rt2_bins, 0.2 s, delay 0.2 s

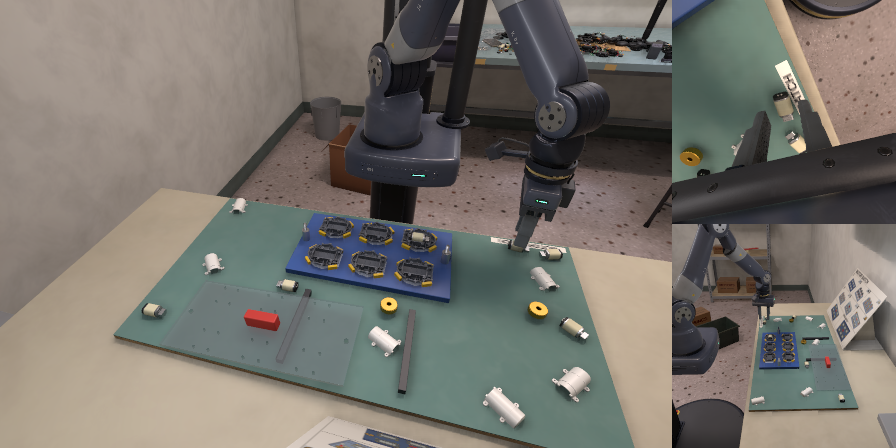R 385 286 50, 0 0 -100, -99 16 0, 32. Base. Camera 938 105 476, -74 -22 -63, -27 96 -3

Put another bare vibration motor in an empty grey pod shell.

0 128 128 122 128 128 128 180 128 128 128
